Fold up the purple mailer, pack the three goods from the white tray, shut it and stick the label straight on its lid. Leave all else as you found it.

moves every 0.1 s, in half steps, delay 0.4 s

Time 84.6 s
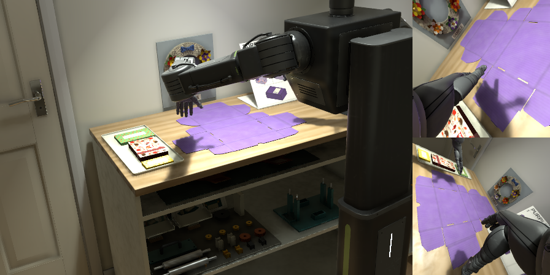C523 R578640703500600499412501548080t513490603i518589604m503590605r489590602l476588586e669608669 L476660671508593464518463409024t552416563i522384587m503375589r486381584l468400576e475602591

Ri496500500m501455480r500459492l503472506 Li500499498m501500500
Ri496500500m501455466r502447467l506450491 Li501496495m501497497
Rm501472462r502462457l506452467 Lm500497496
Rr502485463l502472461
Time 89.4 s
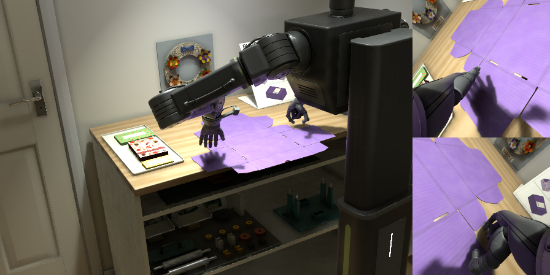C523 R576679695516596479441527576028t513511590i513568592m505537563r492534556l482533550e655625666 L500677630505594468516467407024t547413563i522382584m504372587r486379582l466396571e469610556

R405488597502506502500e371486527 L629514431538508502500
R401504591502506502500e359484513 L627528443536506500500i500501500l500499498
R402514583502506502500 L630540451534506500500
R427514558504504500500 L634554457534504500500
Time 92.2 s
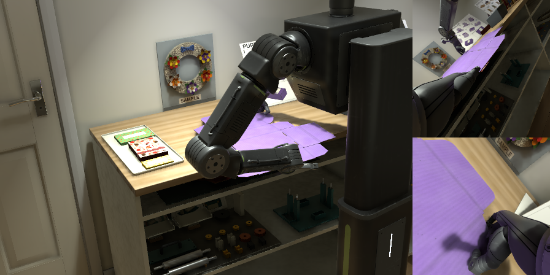C523 R546685726522592467449540576028t513511590i513568592m505537563r492534556l482533550e602615673 L553697608499598521503521402025t547413563i522381584m504370584r486378582l466396570e492637538

Lm500503503
Ri500498499
hold
Lm500502502
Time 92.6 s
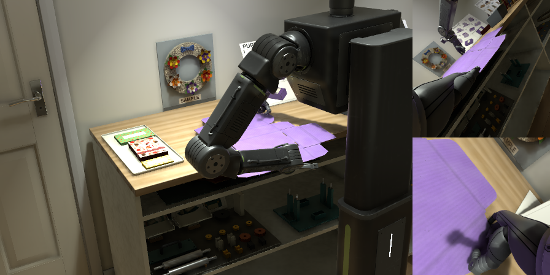C523 R547685725524591465450542576029t513511590i513569592m506537563r492534556l482533550e602615674 L553697608499598521503521402025t547413563i523381583m504371585r485378582l466396570e492637538

R504498498i500499500
Rm499499500
Lm500501502
hold
Ri500499500 Lm500502503
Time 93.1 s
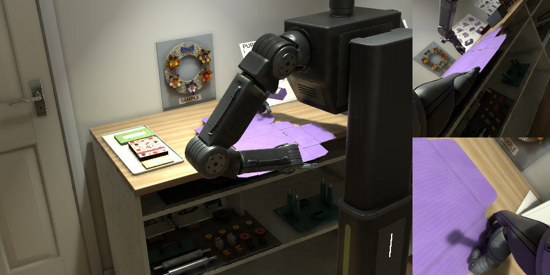C523 R547685725524591465450542575028t513511590i513568591m506537562r492534556l482533550e602615674 L553697608499598521503521402025t547413563i523381583m504371585r485378582l466396570e492637538

Lm500503504
L502500500i500498498
R500496498 L500486502i500498497
R500490498498500500500m500501500 L498468504m500502502
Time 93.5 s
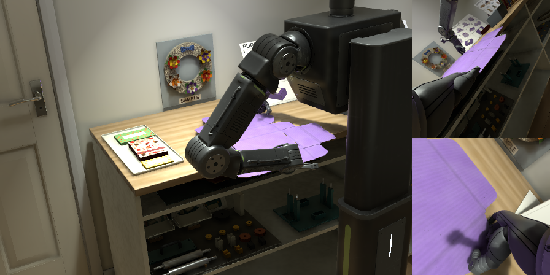C523 R547684725524591465450542576028t513511590i513568591m505536562r492534556l482533550e602615674 L553697608499598521503521402025t547413563i523381583m504371585r485378582l466396570e492637538

R502488498 L495458512i500498497m500502502
R502488498498500498500 L491456520i500498498m500501500
R502490498 L478460547498500500500m500498498
L464464576494500500500m500497497e471488558
L451472601490500499500i500499498e468486578
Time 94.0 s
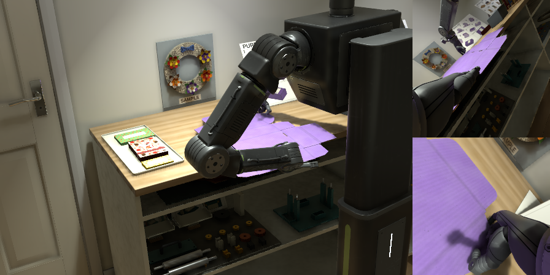C523 R547684725524590464450543575028t513511590i513568591m505536562r492534556l482533550e602614674 L553694608499598521503521402024t547413563i523380583m504373588r485378582l466396570e491636538

L446482615488500499500e469484590
L444494617488500499500i500501500e477484589
L448504611490500501500i500501501e484484585
Rm501500500 L460520582492500500500
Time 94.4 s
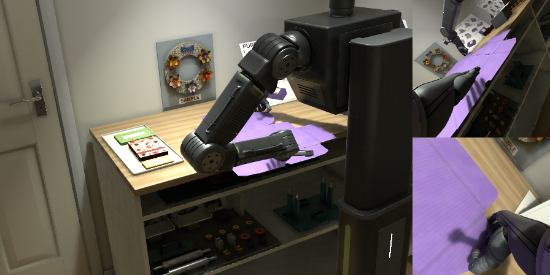C523 R547683725524590464450544575028t513511590i513568592m505537562r492534556l482533550e602614674 L548688617499598519503519402026t547413563i523378581m504371586r485378582l466396570e487634546

L477532551
L489536523
R502494496 L496530508
R504482494m500500501 L500520500
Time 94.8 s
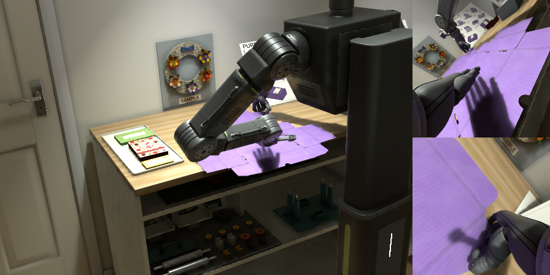C523 R547683725525590464450544575028t513511590i513567592m505537562r492534556l482533550e602614674 L539688637500599511503511401025t547413563i523379581m504371586r485378582l466395570e484632560

R504468492i500500499
R505450490502500502500 Lm499503503
R507436488e551488521 Li500501501m499504504r501501501
R511420479502500504500e564474531 Li500501502r501501502
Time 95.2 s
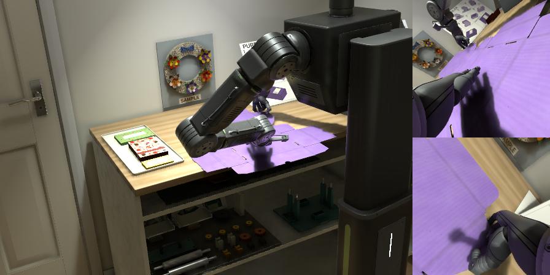C523 R547682725524590464450544575028t513511590i513567592m506537562r492534556l482533550e603614674 L537693641500599511503511401026t547413563i523379581m504369583r485378581l466395570e485633562

R516408469502500502500i500498499m499499499e572460534
R524400455502500502500e578446538 L502506498498500500500m499503503
R529398442e580432536 Li500501501m499503504r501502502
R536398426i501497500e582424532 L502508498500500500500i500501501m499504505r501503504
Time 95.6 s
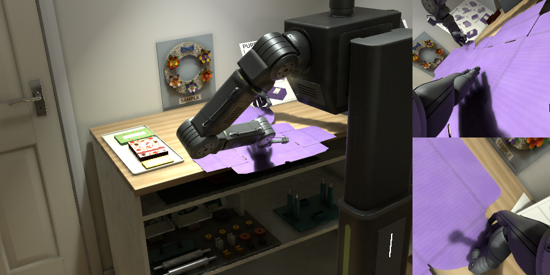C523 R548674723524591465450542576029t513511590i513569591m506537563r492534556l482533550e611613678 L537693642499599512503512401027t547413563i523379580m504369582r485378581l466395570e486633561

R543402412m500501500e580414528 L502510498502500500500i500502502r501503503
R549414399i500497500e577414520 L500512498506500500500i500501501m499504506r500502502
R554428389496500498500e571416512 L500514498506500500500i500502501m499505506r501505504
R558444383492500496500e564424505 L500518498508500500500i500501500m500506507r501501500
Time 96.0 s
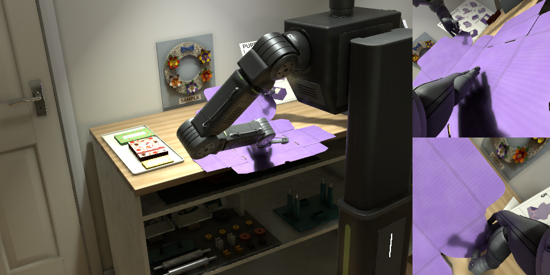C523 R551657716522592467450540577028t513511590i513568591m505536562r492534556l482533550e625602684 L537694642499599513503513401027t547413563i523379581m504369582r485377581l466395570e486633561

R560458377490500495500e556428501 L500520498510500499500i500500499
R560478375485500491500e540438498 L500520498512500499500i500500499r500500499
R559496373483500489500e532442498 L500522498512500499500i500500499r500500499
R558512377481500487500i500499500e516446497 L500522500514500499500i500500499r500501499
